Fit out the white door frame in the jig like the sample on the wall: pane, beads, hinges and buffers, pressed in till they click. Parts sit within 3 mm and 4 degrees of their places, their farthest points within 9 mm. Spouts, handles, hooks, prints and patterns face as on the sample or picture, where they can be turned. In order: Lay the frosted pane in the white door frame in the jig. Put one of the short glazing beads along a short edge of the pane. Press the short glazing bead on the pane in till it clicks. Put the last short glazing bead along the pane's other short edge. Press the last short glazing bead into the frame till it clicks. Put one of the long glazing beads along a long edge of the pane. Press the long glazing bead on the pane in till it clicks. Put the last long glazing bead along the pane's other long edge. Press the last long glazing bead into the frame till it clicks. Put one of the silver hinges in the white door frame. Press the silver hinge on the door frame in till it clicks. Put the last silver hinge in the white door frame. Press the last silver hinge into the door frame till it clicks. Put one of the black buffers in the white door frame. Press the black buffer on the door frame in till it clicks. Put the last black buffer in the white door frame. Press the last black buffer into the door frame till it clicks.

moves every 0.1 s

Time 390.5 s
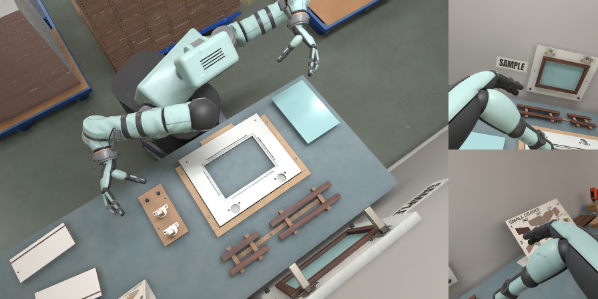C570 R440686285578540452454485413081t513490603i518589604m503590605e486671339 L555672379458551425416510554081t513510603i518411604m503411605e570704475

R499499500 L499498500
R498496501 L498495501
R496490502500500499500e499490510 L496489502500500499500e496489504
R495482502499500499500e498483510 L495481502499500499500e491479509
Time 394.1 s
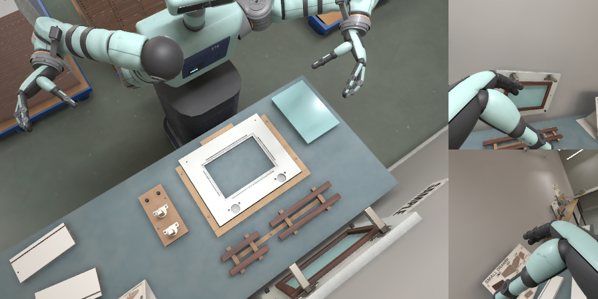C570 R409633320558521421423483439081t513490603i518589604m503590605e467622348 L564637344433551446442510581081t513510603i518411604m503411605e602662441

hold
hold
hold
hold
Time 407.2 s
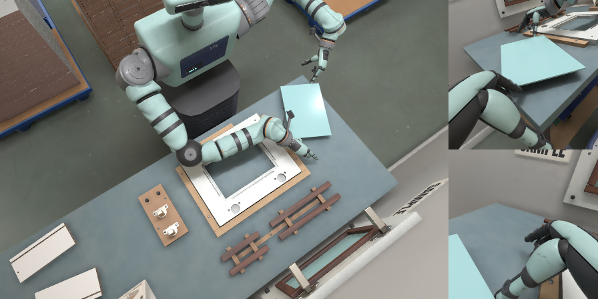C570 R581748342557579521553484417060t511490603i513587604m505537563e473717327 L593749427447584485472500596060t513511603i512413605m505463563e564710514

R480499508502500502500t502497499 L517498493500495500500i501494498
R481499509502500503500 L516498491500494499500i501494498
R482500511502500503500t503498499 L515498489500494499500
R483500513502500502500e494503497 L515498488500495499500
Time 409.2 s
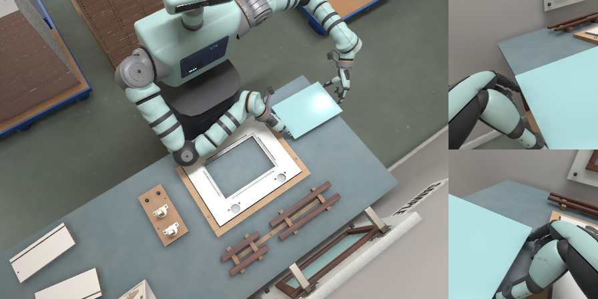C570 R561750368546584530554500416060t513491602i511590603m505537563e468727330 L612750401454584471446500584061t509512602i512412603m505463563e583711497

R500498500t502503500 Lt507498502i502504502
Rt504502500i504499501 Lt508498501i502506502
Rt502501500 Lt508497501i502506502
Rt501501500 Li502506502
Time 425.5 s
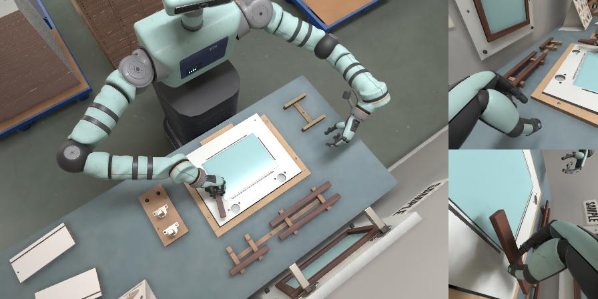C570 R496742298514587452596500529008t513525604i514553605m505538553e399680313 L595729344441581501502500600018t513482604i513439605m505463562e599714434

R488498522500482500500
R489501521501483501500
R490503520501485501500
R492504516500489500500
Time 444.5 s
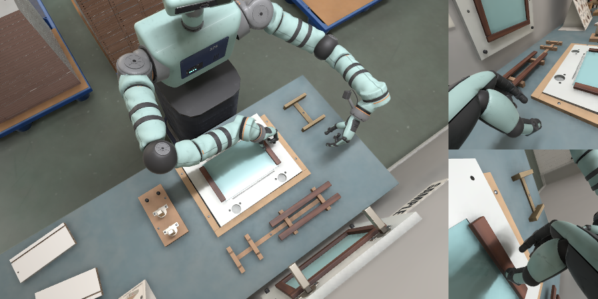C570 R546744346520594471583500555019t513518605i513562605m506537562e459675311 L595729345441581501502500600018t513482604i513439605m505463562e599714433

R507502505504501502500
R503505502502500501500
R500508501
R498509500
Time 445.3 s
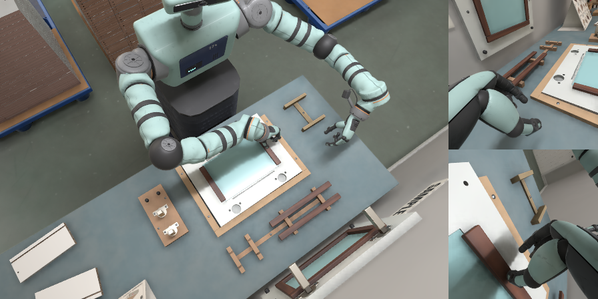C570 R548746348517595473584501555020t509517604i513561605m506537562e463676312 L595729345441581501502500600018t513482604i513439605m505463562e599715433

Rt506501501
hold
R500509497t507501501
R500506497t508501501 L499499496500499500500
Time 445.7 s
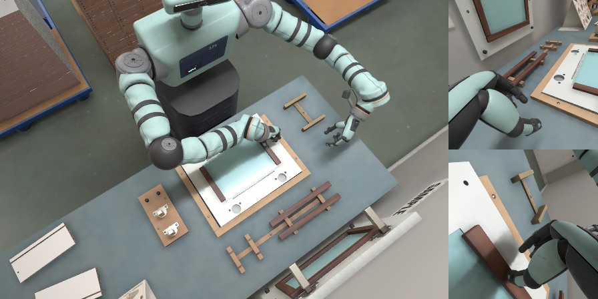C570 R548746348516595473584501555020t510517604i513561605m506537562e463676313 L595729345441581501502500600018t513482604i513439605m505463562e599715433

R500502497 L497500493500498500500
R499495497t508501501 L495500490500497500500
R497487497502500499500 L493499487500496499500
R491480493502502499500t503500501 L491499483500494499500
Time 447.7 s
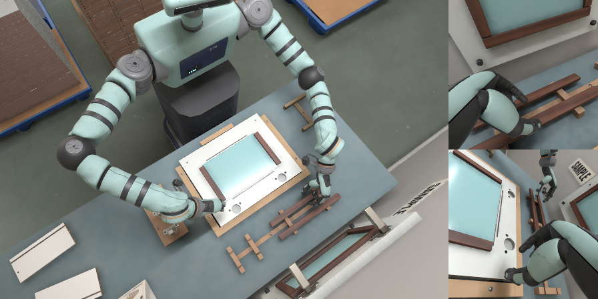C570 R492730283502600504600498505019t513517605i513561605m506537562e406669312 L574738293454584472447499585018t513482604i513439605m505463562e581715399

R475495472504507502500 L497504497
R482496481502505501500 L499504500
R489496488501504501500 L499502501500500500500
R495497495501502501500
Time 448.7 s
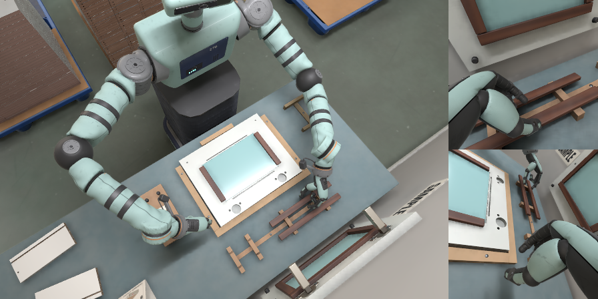C570 R483729272501600509600500496019t513517605i513561605m506537562e404670312 L573740291454584471446500584018t513482604i513439605m505463562e580716398

hold
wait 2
Ri500501501
Rt499494501i501507502m499500509
Rt499485501i503517501m498508526
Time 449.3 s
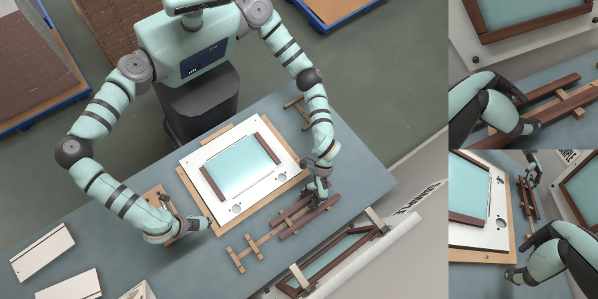C570 R483728272501600509600500496021t513516605i513564606m505536564e404670312 L573740291454584471446500584018t513482604i513439605m505463562e580716398

Rt500477499i506522499m499531539
Rt500478498i505519498m500548534
Ri505512498m501543518
Rt500492498m502527503
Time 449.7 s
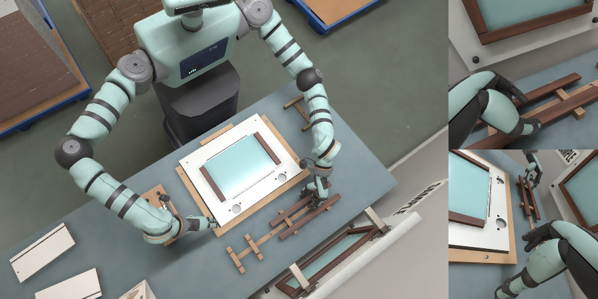C570 R483728273501600509600500496078t512492604i519587605m504578606e404670312 L573740291454584471446500584018t513482604i513439605m505463562e580716398

Ri501502499m501512499
hold
hold
Ri500501500
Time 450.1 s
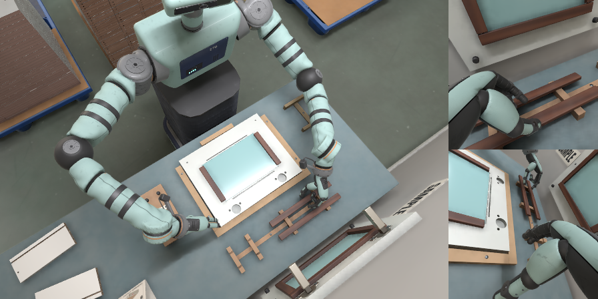C570 R483728273501600509600500496081t512489603i520589604m505589605e404670312 L573740291454584471446500584018t513482604i513439605m505463562e580716398

Le501495499
Le505488500
Le508484500
Le506487499
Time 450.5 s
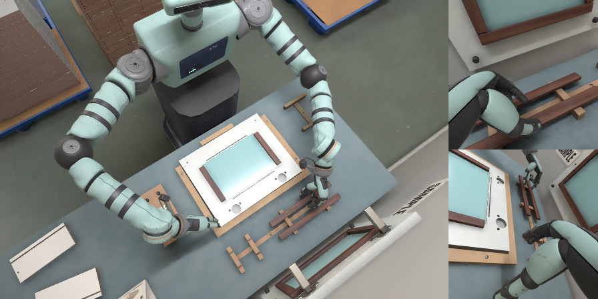C570 R483729273501600509600500496081t512489603i520589604m505589605e404670312 L573740291454584471446500584018t513482604i513439605m505463562e582712399

hold
hold
Rt500504501i500499500m500499500 L499501502
Rt500511501i500493501m500493500 L499504501
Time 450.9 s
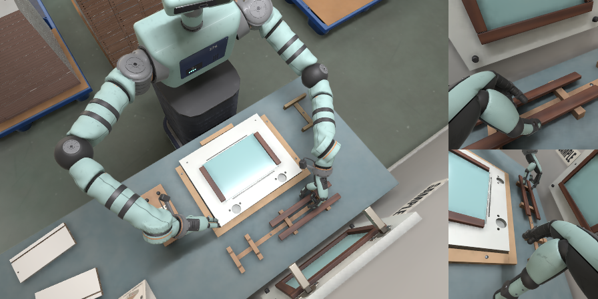C570 R483729273501600509600500496081t512491604i520588605m505589605e404670312 L573741291454584471446500584018t513482604i513439605m505463562e583711399

Rt500516501i500488501m500488500 L498509501
Rt500514500i500486500m500488500 L498512501
Rt500512500i500488500m500488500 L498513500
Rt500513500i500488500m500488500 L498511500t500497500i500502500
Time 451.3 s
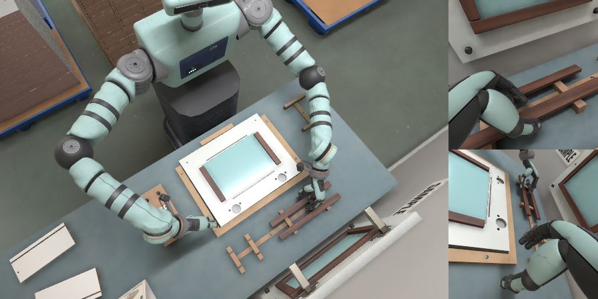C570 R484729273501600509600500496053t513508604i520572605m505574605e404670312 L572747291454584471446500584018t513482604i513439605m505463562e582713398

Rt500507500i500487500m500488500 L498507501t500495500i500504500
Rt500506500i500495500m500489500 L499503501500499500500t500495500i500504500
Rt500504500i500495500m500495500 Lt500495500i500504500
Rt500503500m500496500 Lt500496500i500504500
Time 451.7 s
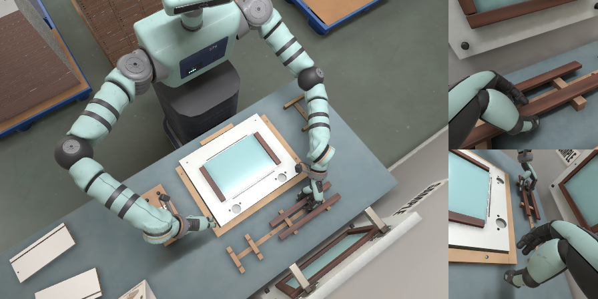C570 R483728273501600509600500496035t513516604i520563605m505563605e404670312 L572749291454584470445500584011t513477604i513443605m505464562e581714398

Rt501500500i500499500m500499500 L500498502t500496500i500504500
Rt501505499i500497499m500496499 Lt500501500i500504500
Rt500501500i500499500m500499500 Lt500499500i500501500
Rt500506499i500497499m500497499 Lt501494498i501505498m500500499
Rt499499500i500500501m500501500 Lt501488497i501509497m500500497
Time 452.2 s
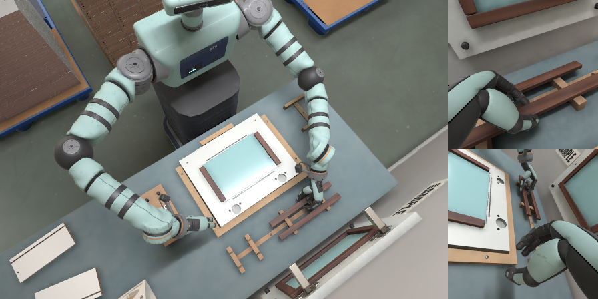C570 R483729272501600509600500496028t513520604i520560605m505560605e404670312 L572749291454584470445500584008t513475604i513446605m505463562e581714398

Lt501485496i502512496
Lt501487496m500500497
Rm500501501 Lm500500497
hold
L500497502m500500497
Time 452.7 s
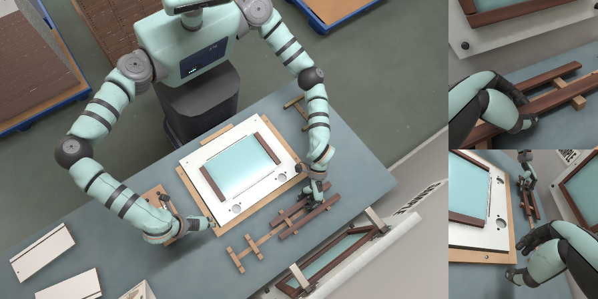C570 R483728273501600509600500496031t513518604i520561606m505561605e404670312 L572749291454584470445500584007t513474604i513446605m505463558e581714398

L500495502i501512496
L500491502
L498489502m500500498
L492489505
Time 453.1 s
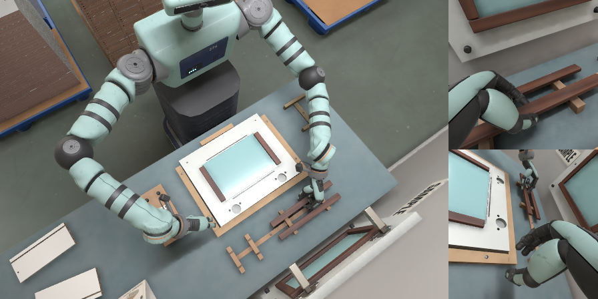C570 R484729272501600509600500496031t513518604i520561606m505561606e404670312 L572746291454584470445500584007t513474604i513446605m505463555e581713398

L485488508
L476490512m500499498
L468493515
L462495518500500500500
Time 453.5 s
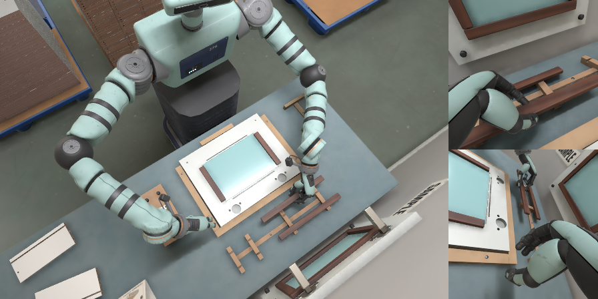C570 R483729273501600509600500496031t513518604i520561606m505561606e404670312 L561743295454584470445500584007t513474604i513446605m505463553e583715401

L457496519e499507503
L456498520
L457498520
L462500517
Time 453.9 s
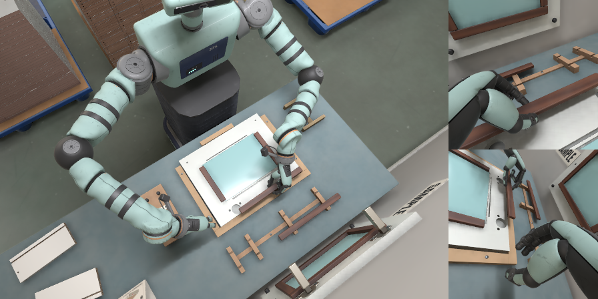C570 R483729272501600509600500496031t513518604i520561606m505561606e404670312 L542742303455584470445500583007t513474604i513446605m505462553e582719403

L469503514
L477504511500500500500
L485504508
L492503505
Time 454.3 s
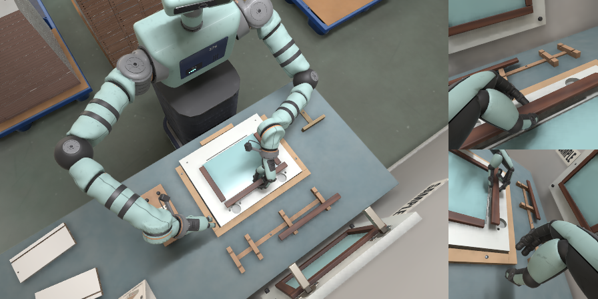C570 R483729272501600509600500496031t513518604i520561606m505561606e404670312 L531745308455584470445500583007t513474604i513446605m505462553e579723402

L497501503
L499500502
hold
hold
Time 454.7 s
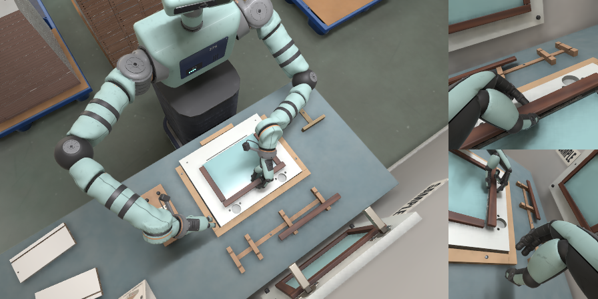C570 R483729272501600509600500496031t513518604i520561606m505561606e404670312 L530745308455584470445500583007t513474604i513446605m505462553e578724402

hold
L500499501
L500501502
L499503502500501501500
L499503502
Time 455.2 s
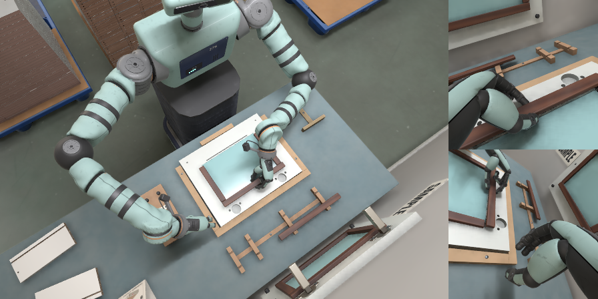C570 R483729272501600509600500496031t513518604i520561606m505561606e404670312 L530747308454584471446500584007t513474604i513446605m505462553e578724403

L500503502
L500502501
L500501501499500500500
hold
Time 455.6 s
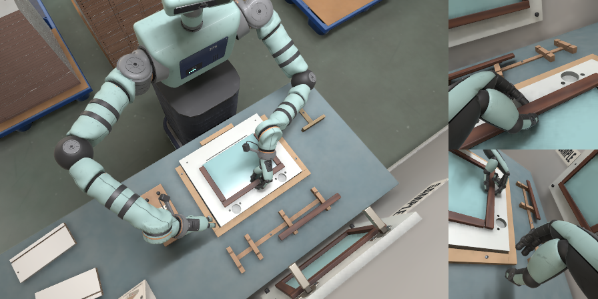C570 R483729272501600509600500496031t513518604i520561606m505561606e404670312 L530748308454584470446500584007t513474604i513446605m505462553e578725403

L500499502
hold
hold
Lt500491497i502509497
Lt500497499i501503499
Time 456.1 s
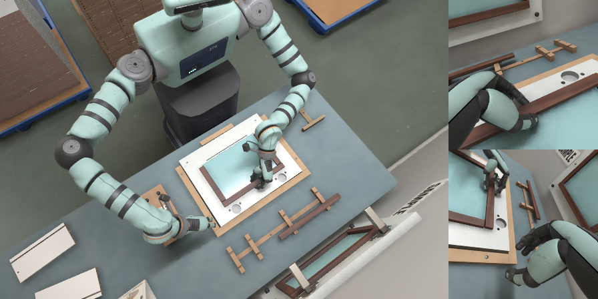C570 R483729272501600509600500496031t513518604i520561606m505561606e404670312 L530749308454584470446500584008t513474604i513446605m505462553e578726403

Lt500501500i500499500
Lt500501500
Lt500502500i499498500
Lt500502500i500498500
Lt500506500i500495500m500500502
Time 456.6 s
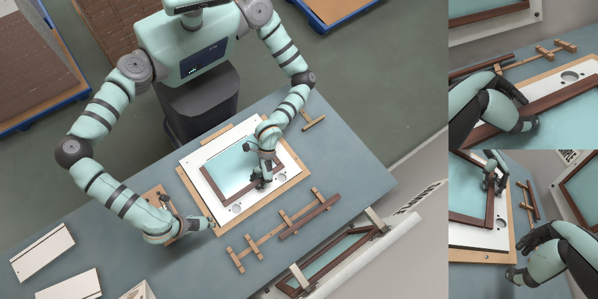C570 R483729272501600509600500496031t513518604i520561606m505561606e404670312 L530748308454584470446500584012t513477604i512443605m505462553e578726403

Lm500501505
Lm500502506
Lm500501506
Lm500500505
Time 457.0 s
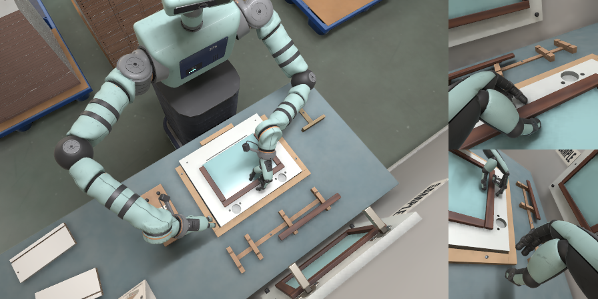C570 R483729272501600509600500496031t513518604i520561606m505561606e404670312 L530748308454584470446500584018t513482604i513439605m505464559e578726403

L500496501501500499500
L500493501501500498500
L501490499502500496500m500500501
L501488497504500494500
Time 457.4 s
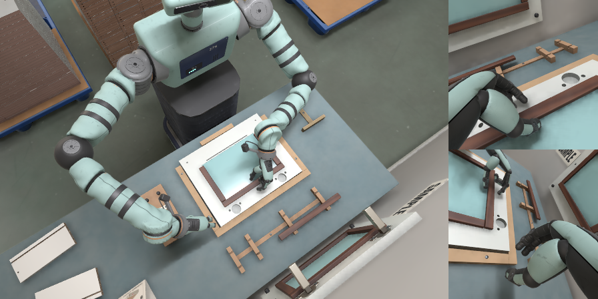C570 R483728273501600509600500496031t513518604i520561606m505561606e404670312 L530746308458586473446500584018t513482604i513439605m505464562e578724401

L503490494506499491500
L505494492507499489500
L505497492507500490500
L504500493505500492500
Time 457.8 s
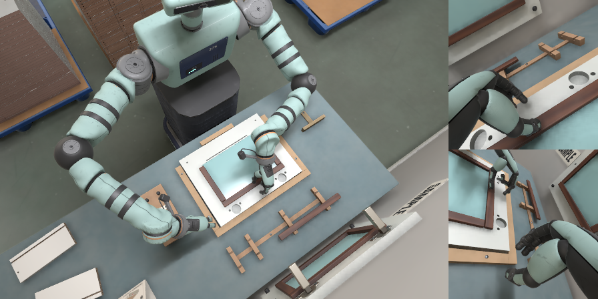C570 R483729272501600509600500496031t513518604i520561606m505561606e404670312 L533745304471594482445500584018t513482604i513439605m505464562e575717394

L503504497
L501506501501500499500e498498498
L500506502
L500508501
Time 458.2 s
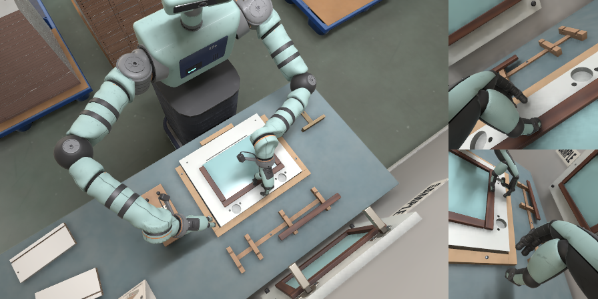C570 R483728273501600509600500496031t513518604i520561606m505561606e404670312 L533746304473595483445500584018t514481604i513439605m505464562e574715393

L500509501t499501501
L500510500t498502501
Lt498503501
hold
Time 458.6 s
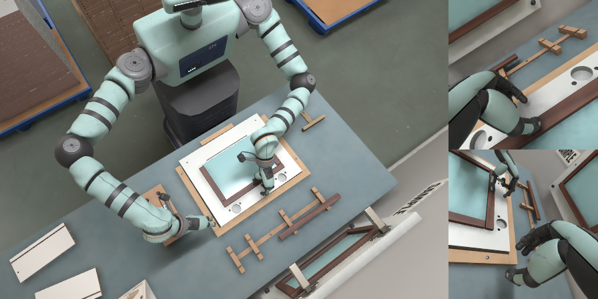C570 R483728273501600509600500496031t513518604i520561606m505561606e405670312 L533747304473595484445499584017t514481604i513439605m505464562e574716392

L499510500499499499500t497503501
Lt496504501
hold
L499509500t496504502
L499507500
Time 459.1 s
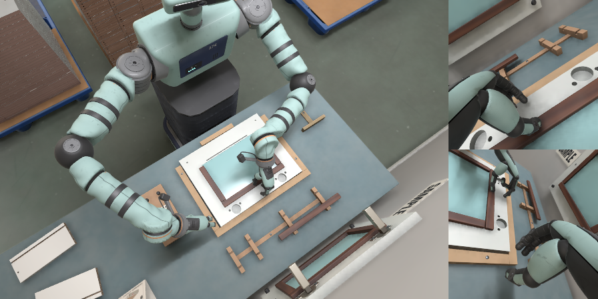C570 R483728273501600509600500496031t513518604i520561606m505561606e405670312 L533746304473595483445499583017t514481604i513439605m505464562e573716392

L500503500t495505502
L501497500
L503490499
L511483497498500501500
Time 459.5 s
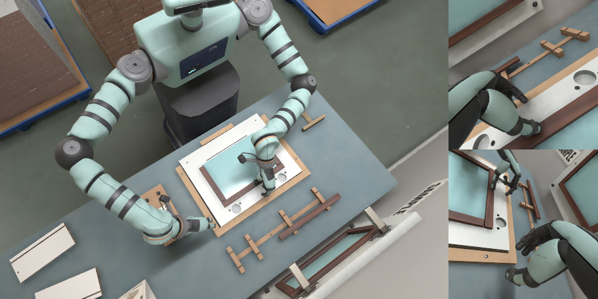C570 R484729272501600509600500496031t513518604i520561606m505561606e404670312 L534744302474595483445499583021t510485606i513439605m505464562e574715392

L520480494498500502500t501499499
L531484489497500503500t503497499
L541489484497501504500
L546492481497501504500
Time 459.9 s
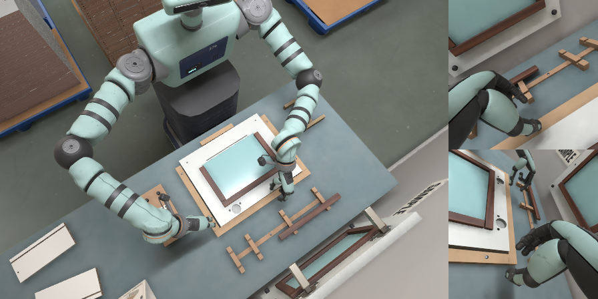C570 R483728273501600509600500496031t513518604i520561606m505561606e404670312 L550738296468593480446499584019t512483605i513439605m505464562e578711393

L549493480496500504500
L550494480496500505500
L549495480497500504500
L542498482497500504500
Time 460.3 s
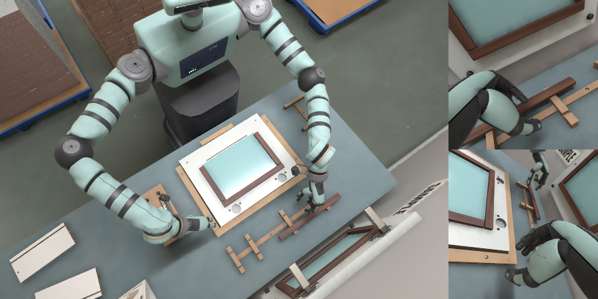C570 R484728273501600509600500496031t513518604i520561606m505561606e404670312 L571736286462589477446499584019t512483605i513439605m505464562e578706391

L534502485497500503500
L524505489497499502500
L514507492
L505507497
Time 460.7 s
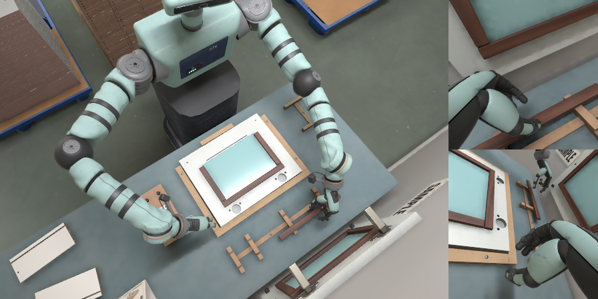C570 R483728272501600509600500496031t513518604i520561606m505561606e404670312 L580739281459588474446500584019t512483605i513439605m505464562e572702386

L500505500
L499503502500500500500
hold
hold
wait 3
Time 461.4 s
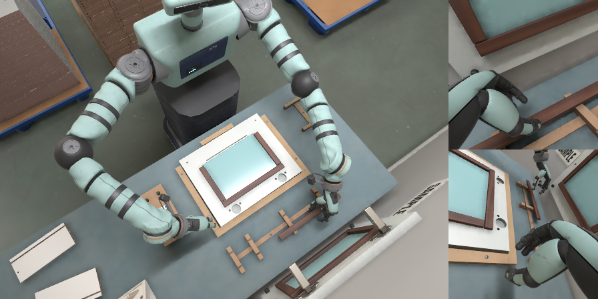C570 R483728272501600509600500496031t513518604i520561606m505561606e404670312 L580740280459588474446500584019t512483605i513439605m505464562e571702385

L499498504
hold
hold
hold
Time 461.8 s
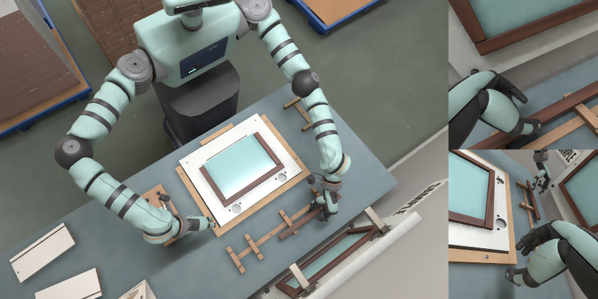C570 R483728273501600509600500496031t513518604i520561606m505561606e404670312 L580740281459588474446500584019t512483605i513439605m505464562e571703385

L499501502
L498504501
L498508501
L497512501
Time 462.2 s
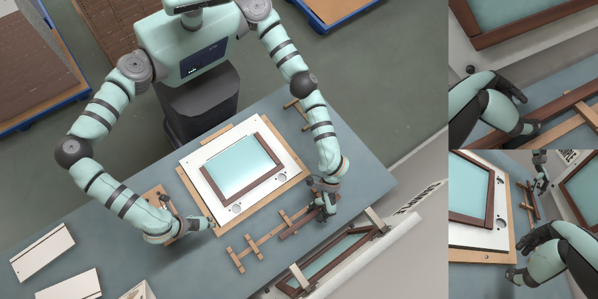C570 R483728272501600509600500496031t513518604i520561606m505561606e404670312 L580744280459588474446500584019t512483605i513439605m505464562e570703384

L497512501499500500500
L498510501t500496499i500502500
L498507502t500494499i500504500
L499503503
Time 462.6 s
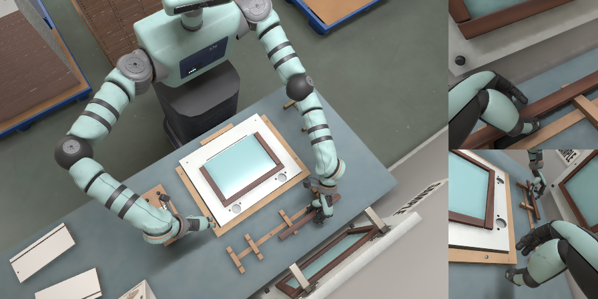C570 R483729272501600509600500496031t513518604i520561606m505561606e404670312 L579749279459587473446500584014t512479604i513441605m505464562e567704383

Lt500496500i500504500
Lt500497500i500504500
Lt500502500i500504500
Li500504500
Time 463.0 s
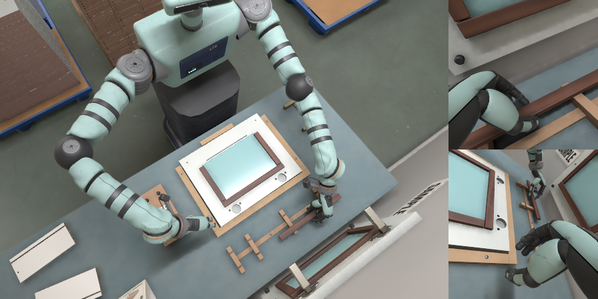C570 R483728273501600509600500496031t513518604i520561606m505561606e404670312 L579749279459587473446500584011t512478604i513445605m505464562e566704382

Li500504500
Li500504500
Li500504500
Lt500498500i500501500
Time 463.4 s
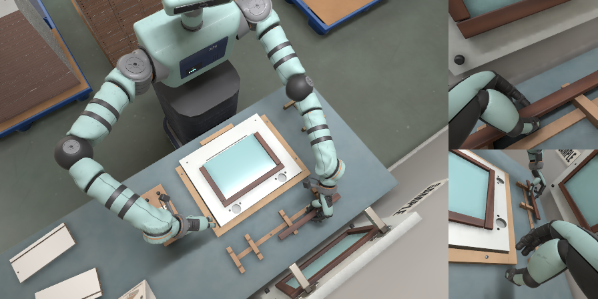C570 R483728273501600509600500496031t513518604i520561606m505561606e404670312 L579749279459587473446500584010t513479604i513449605m505464562e566704382

Lt501492499i501506498m500500499
Lt501487497i502510496m500500497
Lt501486497i502512496
Lt501486497i502512496m500500497
L499497504m500500497
Li502513495
